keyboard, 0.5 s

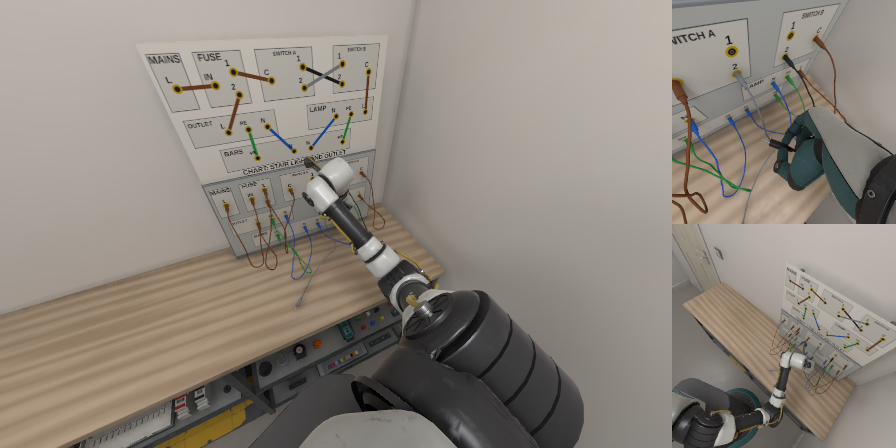R -27 498 579, -38 92 -5, 54 26 80, 0, tips 18 36 106, 19 55 108, 7 45 63, -10 43 56, -22 42 51. Base. Head -44 43. Camera 750, 0 68 73, 100 0 0

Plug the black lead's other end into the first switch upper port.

> a25 r25 w66 i6 e25 j6 thumb -1 -8 6 index -2 6 5
